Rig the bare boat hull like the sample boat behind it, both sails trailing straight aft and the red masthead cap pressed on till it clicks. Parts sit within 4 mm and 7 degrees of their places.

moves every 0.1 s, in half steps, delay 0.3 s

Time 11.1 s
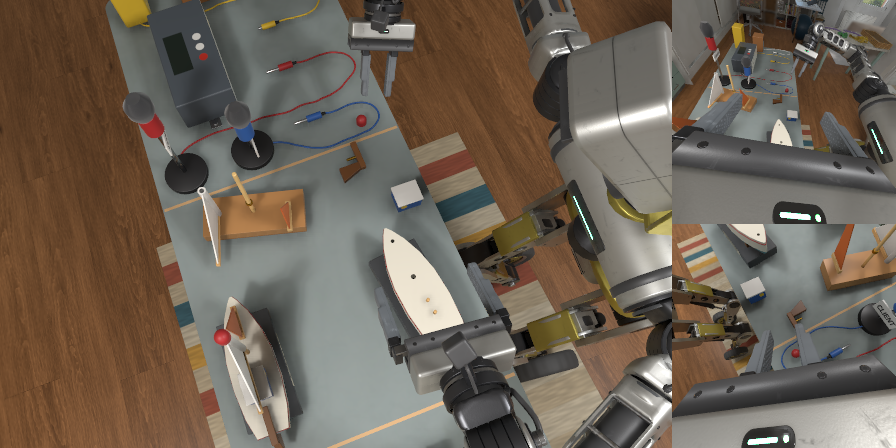C570 R508730387497576435401488491032e572705449 L522673287475538589597505525111e563715217

R481562483502482492500
R491546489501492497500
R497524495
hold
R499500498
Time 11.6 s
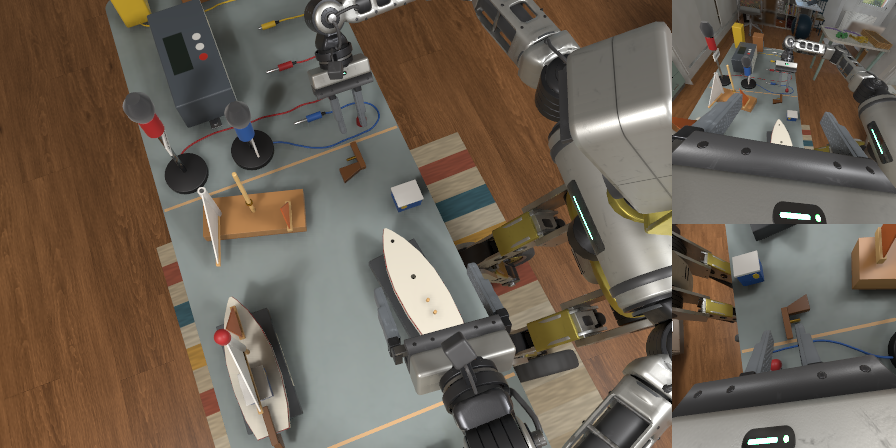C570 R500749382522576439406500466032e554709442 L522673287475538589597505525111e563715217

hold
hold
R503516494
R505530488
R506538487
R506536487
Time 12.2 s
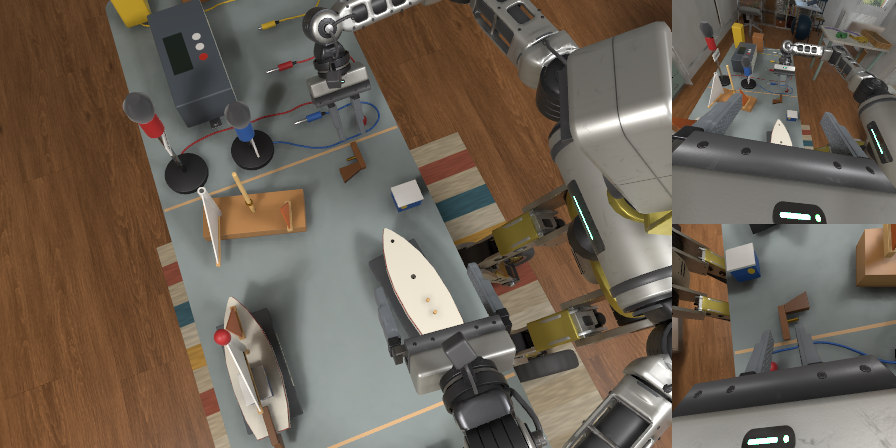C570 R499751381522576439406500466032e554710442 L522673287475538589597505525111e563715217

R504528491
R500518493
R501510497
hold
hold
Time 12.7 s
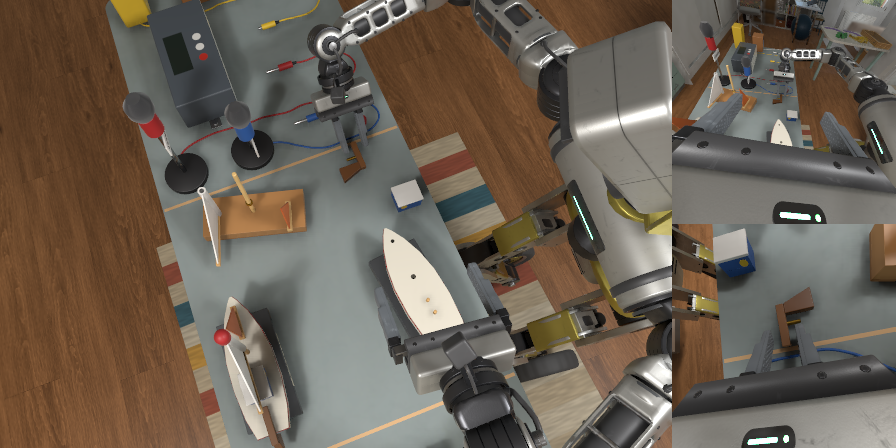C570 R501760378522576439406500466032e554711442 L522673287475538589597505525111e563715217

R500500500502500499468
hold
hold
hold
R500496500
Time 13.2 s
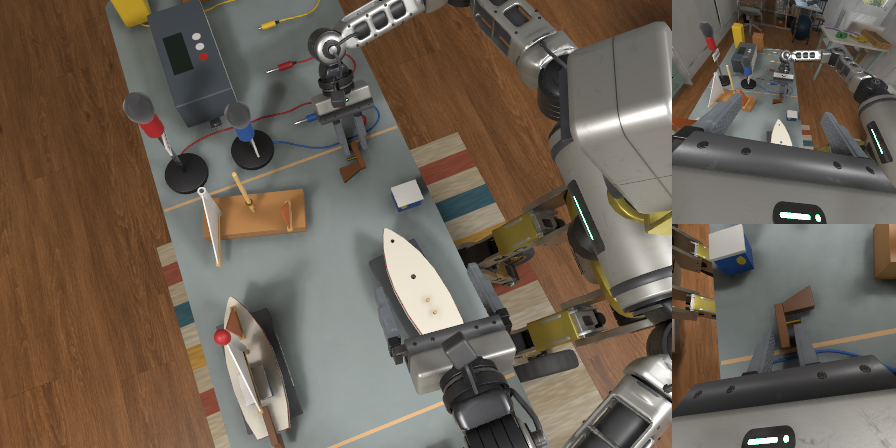C570 R501760378523577440406501466011e553711441 L522673287475538589597505525111e563715217

R500484500
R500470500
R500466500
R500470500
R500482500
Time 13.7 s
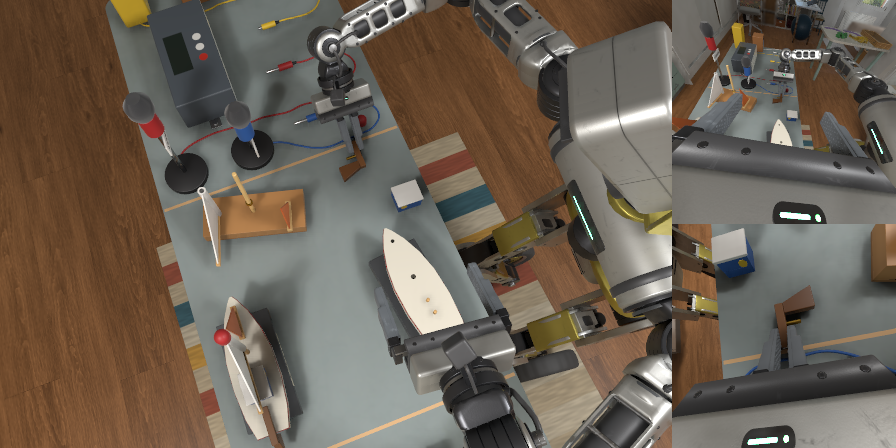C570 R501757378522577440406501466011e554711442 L522673287475538589597505525111e563715217

hold
hold
R500500500
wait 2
R506478487500502496500e496490500 L515514503495502503460
R512458472503506489500 L530532503486502508460
R518448457507508480500 L539546503480504514460
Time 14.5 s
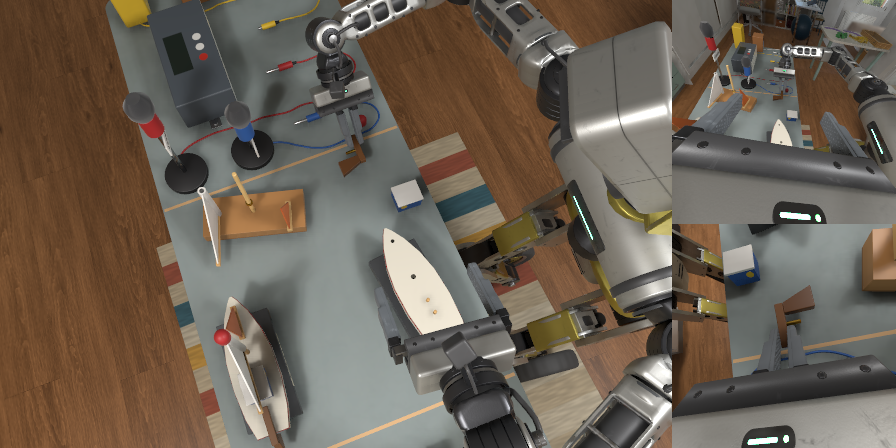C570 R501753378523577440406501466011e554710442 L522673287475538589597505525111e563715217

R525448444508512470500 L540556502475506517460
R528450437507514465500 L539562503471506517463
R529452434507514465500 L535566505469504518500
R529454432507514465500 L528568509469506518500
R531456431507514465500 L522570510471506517500
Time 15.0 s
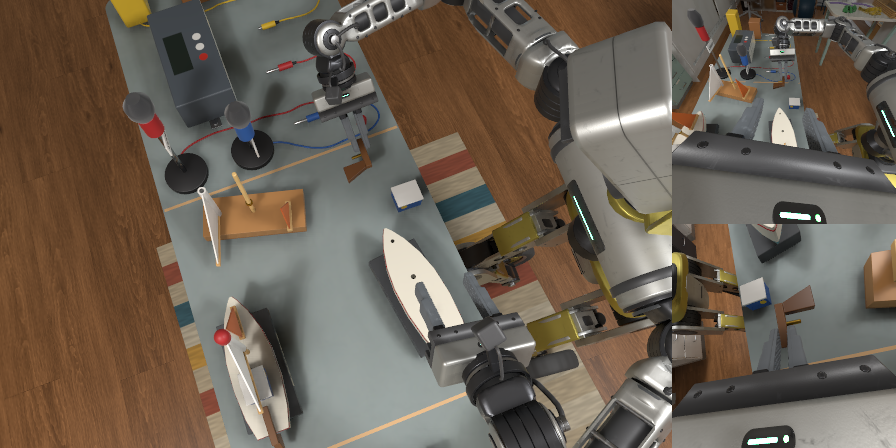C570 R506741367532575442406519474011e547708438 L530684288473550583596519520032e568718212

R531458431508514467500 L514566515472506519500
R530460429508514467500e465484467 L505560520474506515500
R529464427507514465500e466484466 L496546521481504511500
R529468427507516465500 L492530518488502507500
R531470426509516464500 L494514510
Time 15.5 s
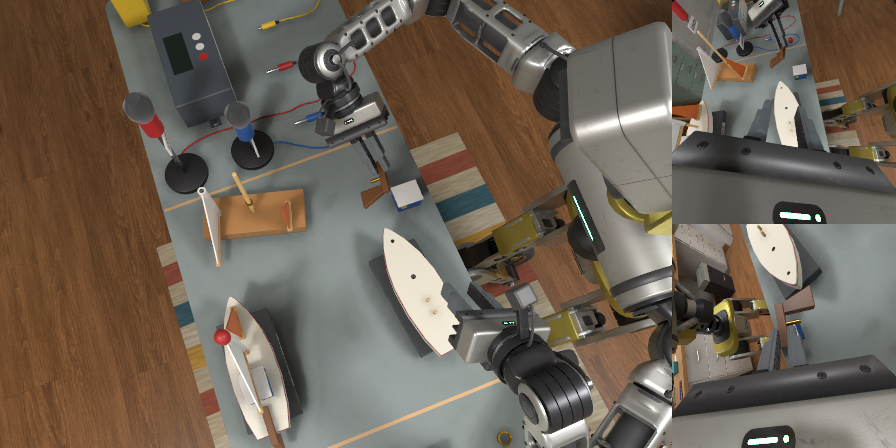C570 R514729349547567443414550488011e537705429 L536702292467566568592539506033e571721211

R532472425507514465500 L499504505
R534478424507514465500 L500502500
R534480424507514465500
R532478428508514467500
R529476432508514470500e479486464
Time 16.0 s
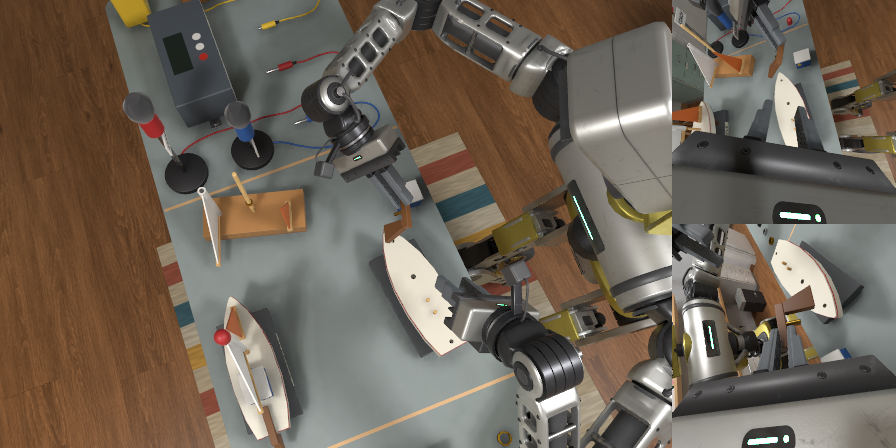C570 R523721328559555441435575504011e529703419 L535708295465570563590543502033e569722212

R523476445504510479500e484484470
R516480460501504490500e486490473
R508488479501502497500e493500488
R502494492e497500495
hold
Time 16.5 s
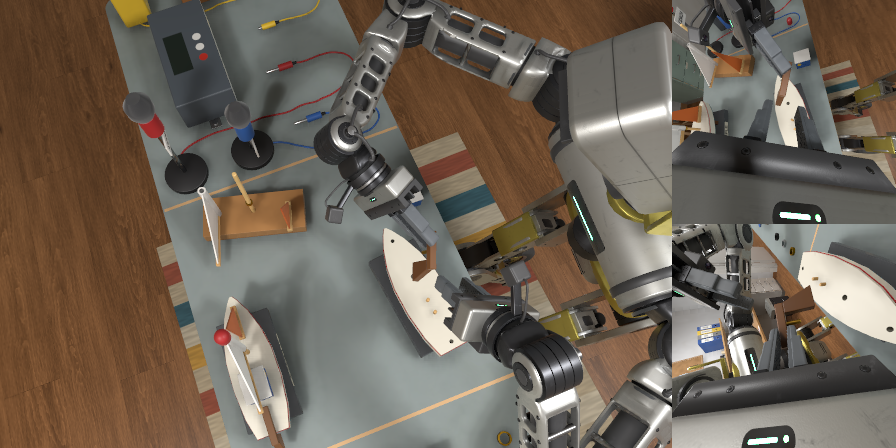C570 R531715311565543438457589516011e523701410 L535708295465570563590543502033e569722213

hold
hold
hold
L493512511
L485526523501502502500
L482532529
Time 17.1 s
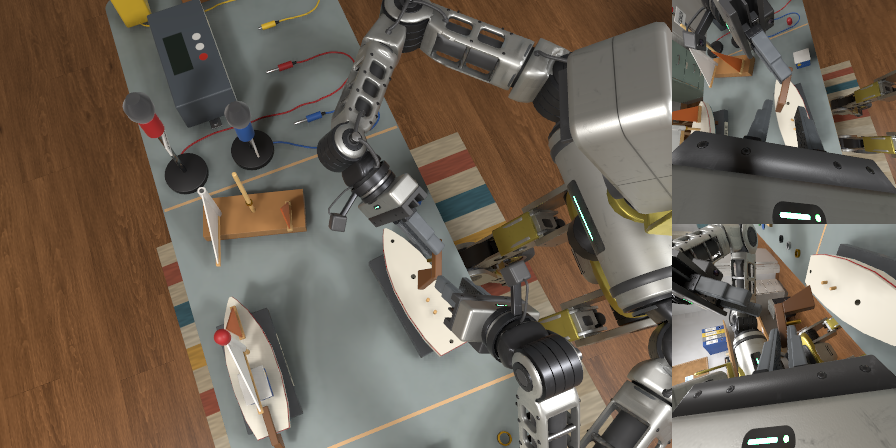C570 R532714309565543437457589516011e523701409 L535708295465570563590543502033e569722212

L484530528500502500500
L487524522
L492518514
L497508506
L499502503
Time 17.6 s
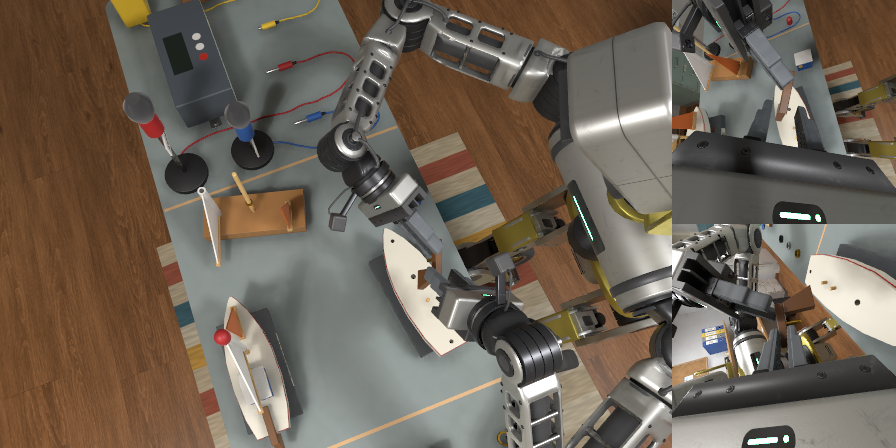C570 R532714309565543437457589516011e523701409 L531715301466569563590544501033e566726216

hold
L500500500500500500468
hold
hold
hold
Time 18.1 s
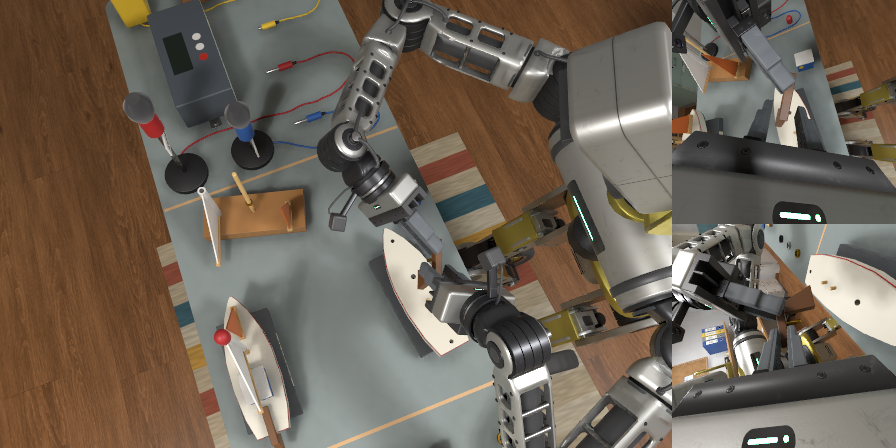C570 R532714309565543437457589516011e523701409 L531716302466569564590544501032e566727217

hold
hold
R500500500500500500519
hold
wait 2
R499500503
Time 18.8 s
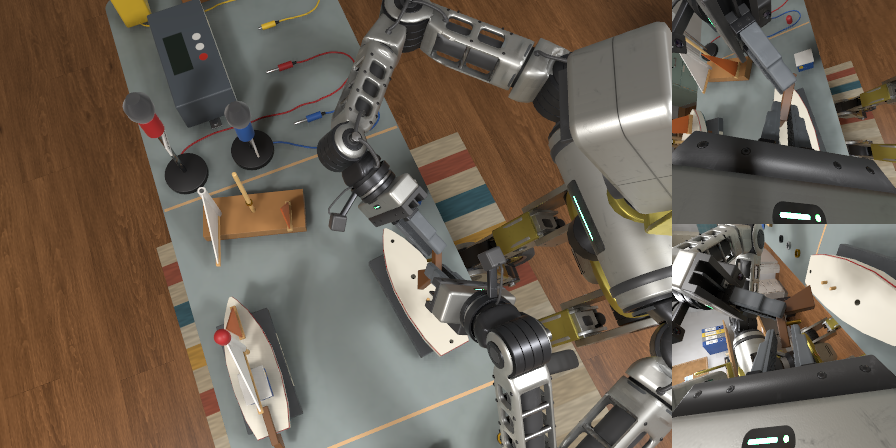C570 R532714309565543437457589516030e523701409 L531716302466569564590544501012e566727217

R496498505
R490494511
R482488517
R475482524
R469478530
R466476536500502504500 L505504488499498498500
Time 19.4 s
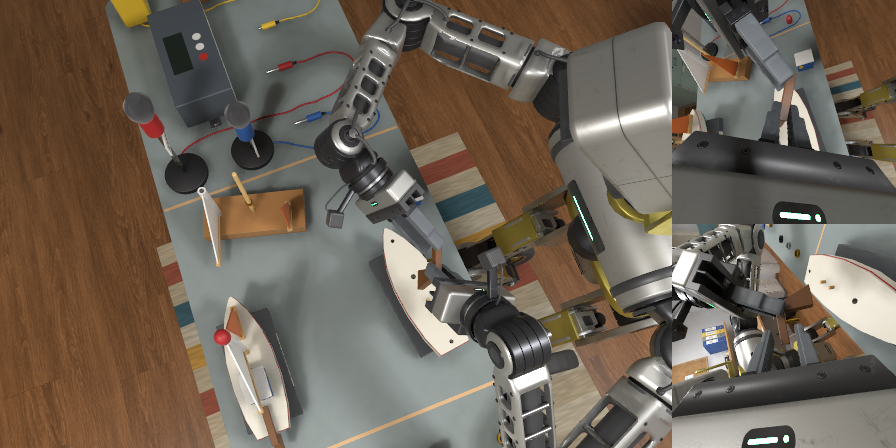C570 R530712311565543437457589516030e524701410 L531716302466569564590544501012e566727217

R466472541503504512500 L516510468498492492500
R468470544506506522500 L524514446498484485500
R472468547506508529500 L528512430498478478500
R474468550506508529500 L532512421496474474500
R475470552506508529500 L531512419496474474500
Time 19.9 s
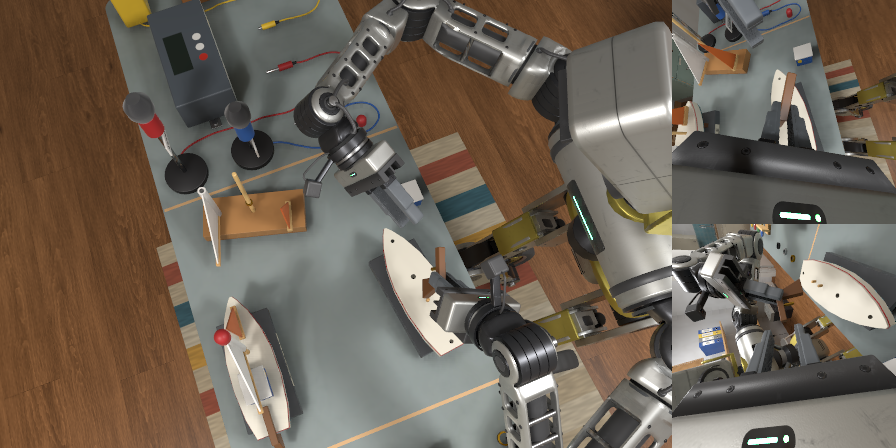C570 R520705321559550436450584519030e526697414 L534718296466572561592539506012e571727212

R473470553507510531500e529472529 L529518420495474473500
R473468553507510531500 L525530425495474473500
R477470551506508529500 L517548446496474474500
R477472548506506526500 L503564477496474474500
R478474541505506520500 L493566504497478479500
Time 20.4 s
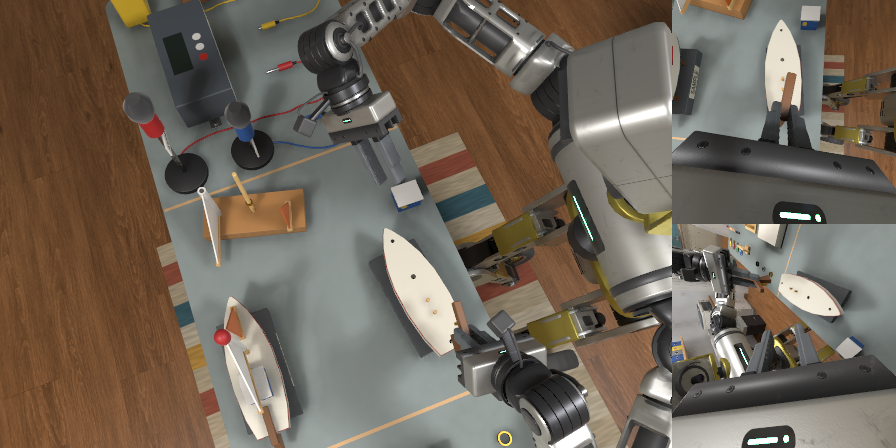C570 R513697335536567435430565529030e534690423 L542723274471581551594515529012e590724201

R483480531503504512500 L489552516496486486500
R492490518501502506500 L492532514498492492500
R495496508 L495514508
R498498501501500502500 L499504503
hold
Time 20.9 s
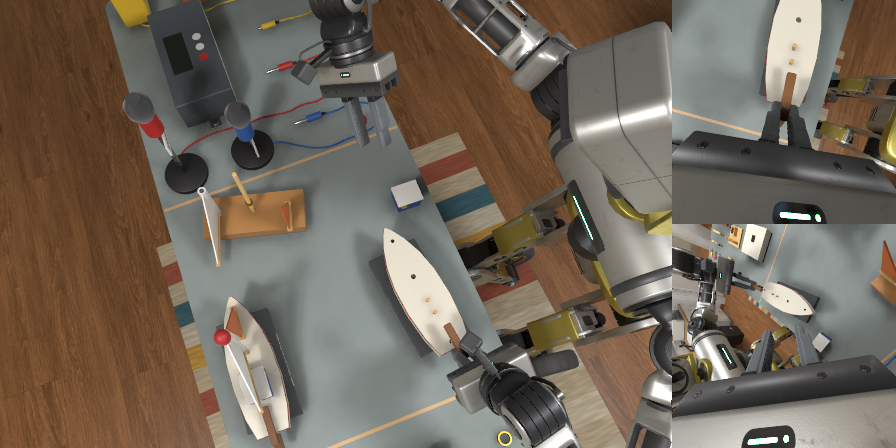C570 R508691345522574436422552534030e537688426 L541737273477587544589501545012e592728201

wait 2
L500500500
L499504503
L500504504500498500500
hold
L500502500
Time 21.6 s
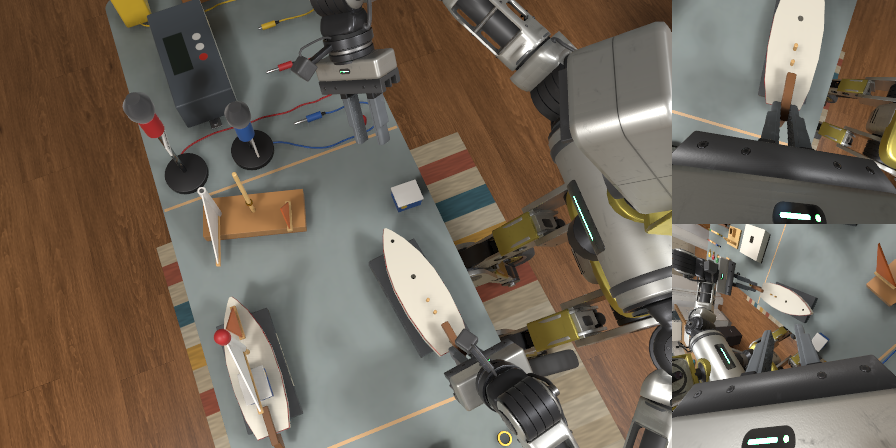C570 R508690345521574436421551534030e537688426 L541738274477587544589501545012e591729202

L500506500
L500508500
L500508500
L500510500
L500510500
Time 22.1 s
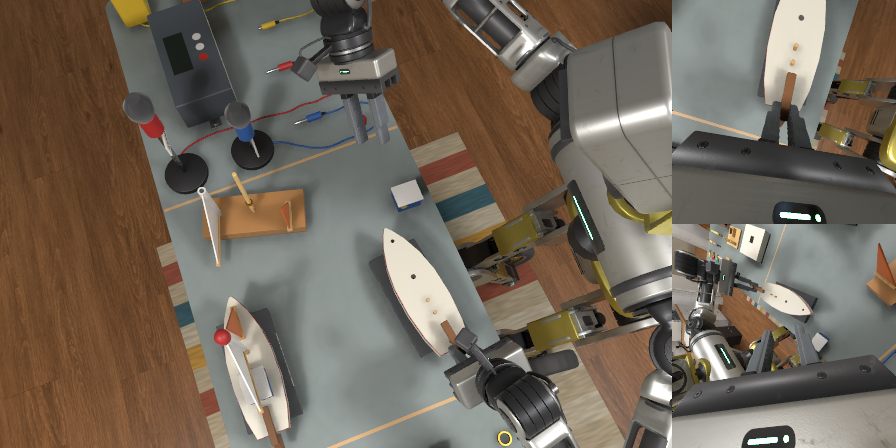C570 R508690345521574436421552534030e537688426 L541739274477587544589501546012e592729202

L500510500
L500510500
L500510500
L500510500
L500508500
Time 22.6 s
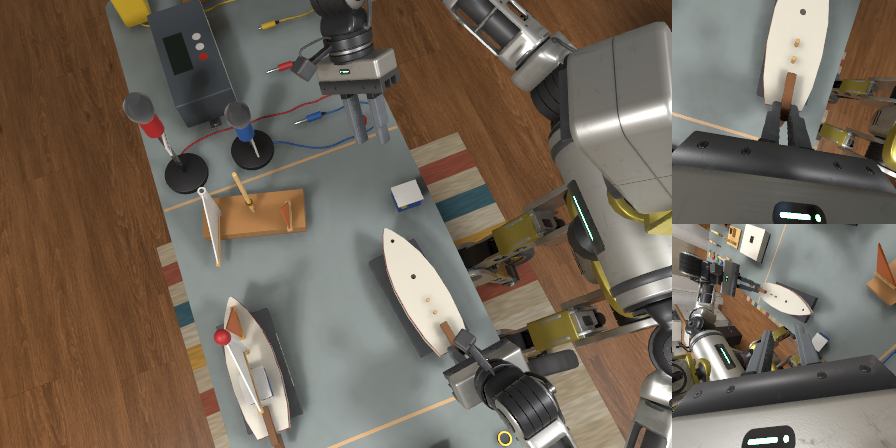C570 R508690345521574436421552534030e537688426 L541742274477587544589501546012e593730201

hold
hold
R508510518499496503540 L500502500500500500519
R518524534498490508540 L500500500
R524544537497482515540 L501498497
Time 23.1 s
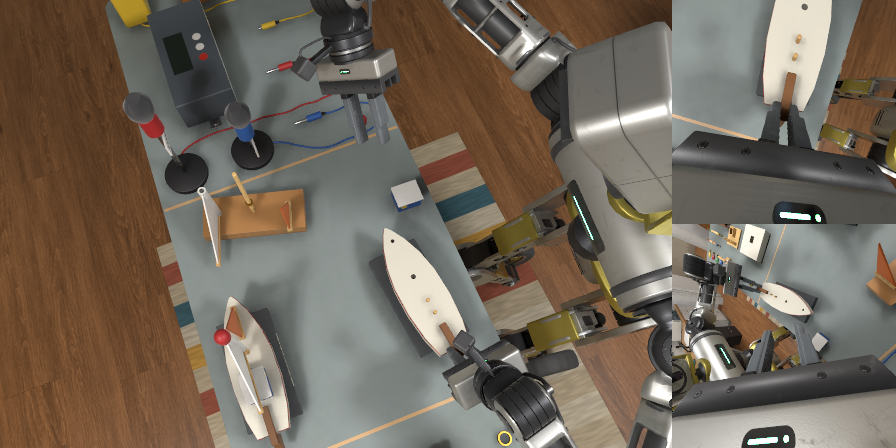C570 R508690345521574436421552534030e537688426 L541744274477587544589501546012e594731201

R528562528498476520510 L501490495
R527570519499472522500 L504480491
R526572513499472522500 L508472486
R526576508499472522500 L511464480
R524576505499472522500 L511454475
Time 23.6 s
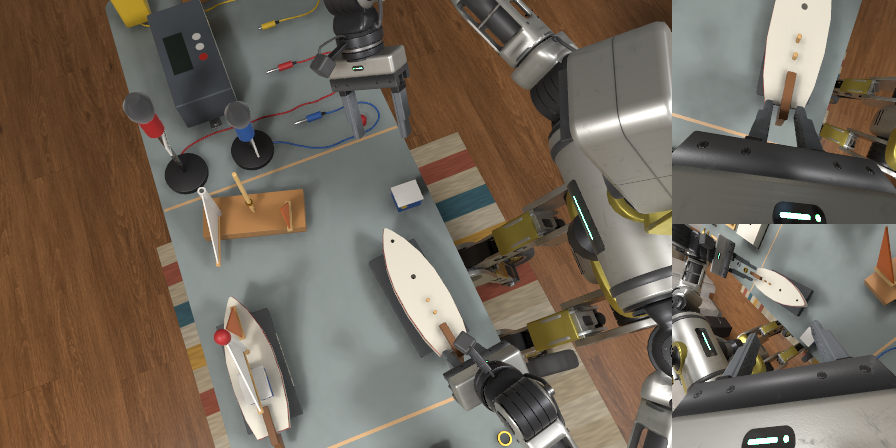C570 R513702353521575438411542521072e545696435 L541742274477586545589501546031e595730201

R522576501497472523500e527516519 L513450474
R521576499497472523500 L513450474
R520576498500472523500 L511460480
R519576496499472522500 L508472486
R517572493499474522500 L502486492
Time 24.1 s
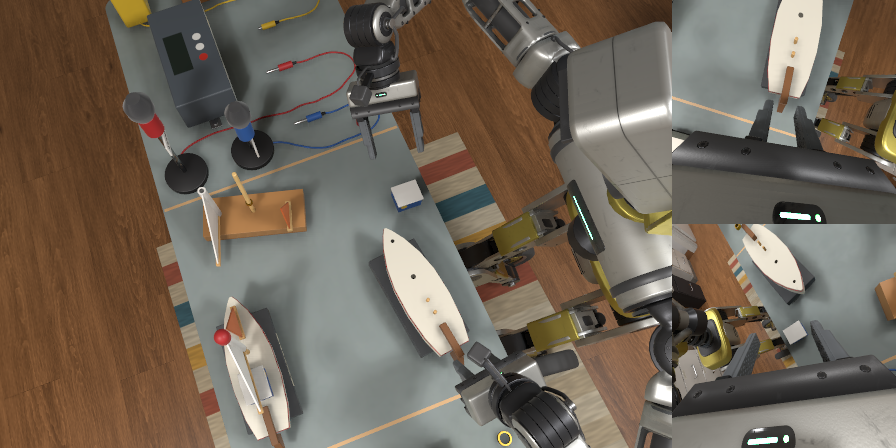C570 R520722354521579442403522494072e552702440 L545731268476586544589501546031e597723198

R514568492498476520500 L501496497
R509556492498484513500
R505540492500492507500
R501520495
R501506497
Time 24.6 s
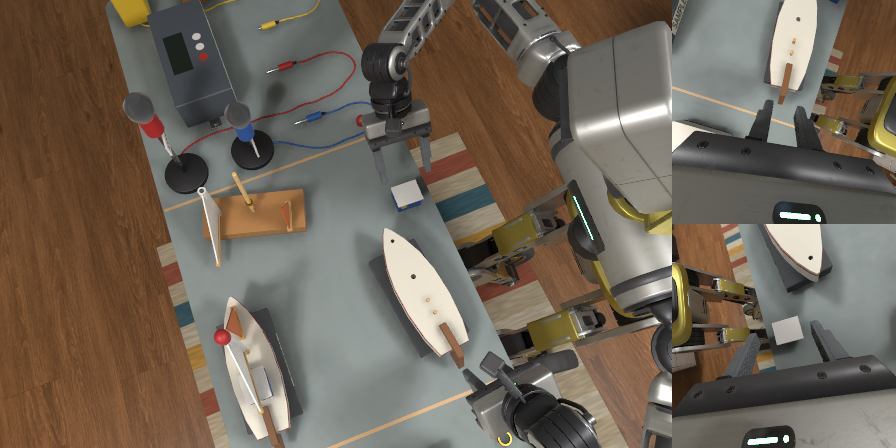C570 R524742352519581445404502470072e554706442 L546725265477586544589501546031e597721198

R500502500500500500500
hold
hold
hold
R502516496
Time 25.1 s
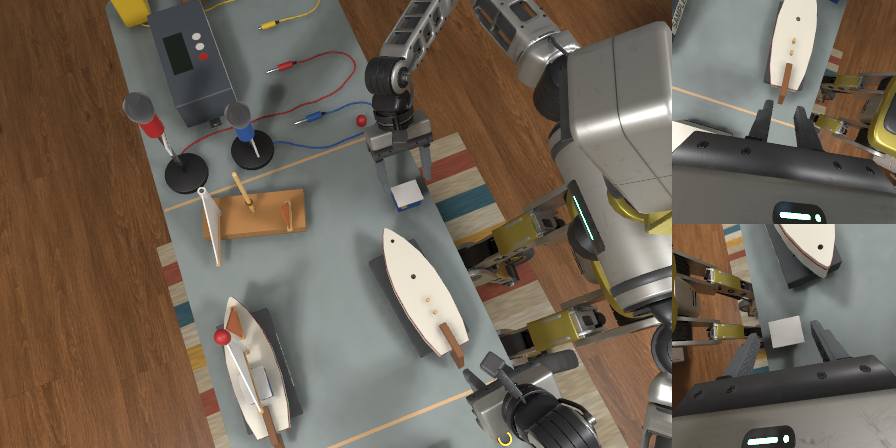C570 R525746352518582445405500468072e554706442 L546725265477586544589501546031e597721198

R504532491
R505538488
R503536489
R502528492
R501520495
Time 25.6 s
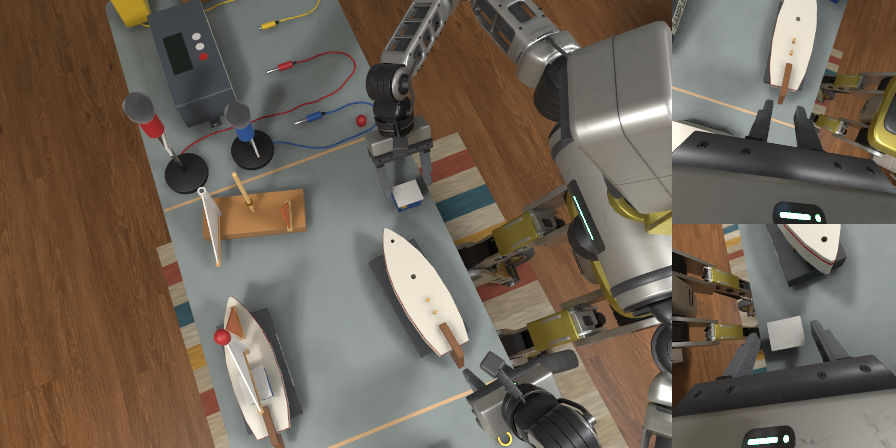C570 R525752350518582446405500468072e553708441 L546725265477586544589501546031e597721198

hold
hold
R500500500
R500500500500498500460
R500500500500498500460
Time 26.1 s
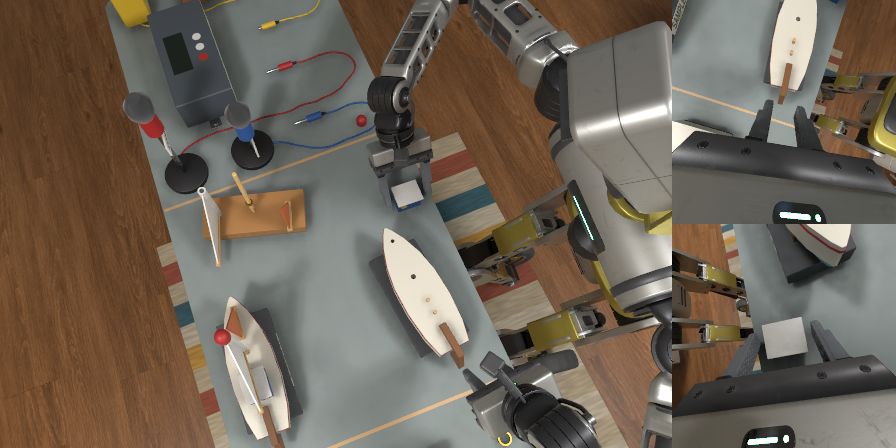C570 R526756349518582445405500468072e552709441 L546725265477586544589501546031e597721198

R500500500500500500460
R500500500500500500490
R500492500500500500490
R500478500500500500490
R500468500
R500466500
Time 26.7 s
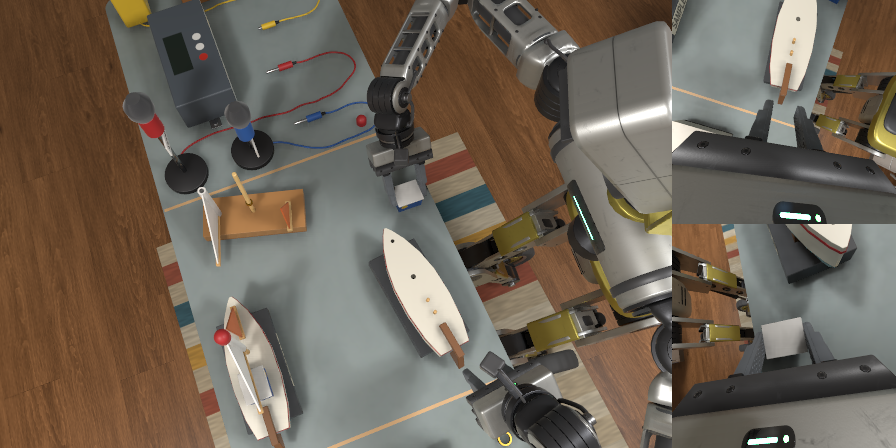C570 R526756349519582446405500468051e552708441 L546725265477586544589501546031e597722198

R500474500
hold
R500496500
hold
hold
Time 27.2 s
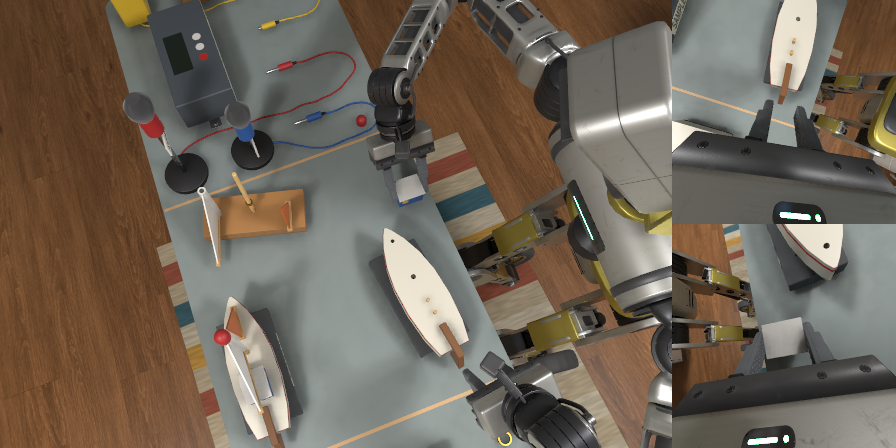C570 R526749349518582446405500468051e552707441 L546725265477586544589501546031e597721198

hold
R499480498500506500500
R499458494500512500500
R498448485500522500500
R498446478500532500500e498480497
R500448468500536500500e489476493 Le495506503
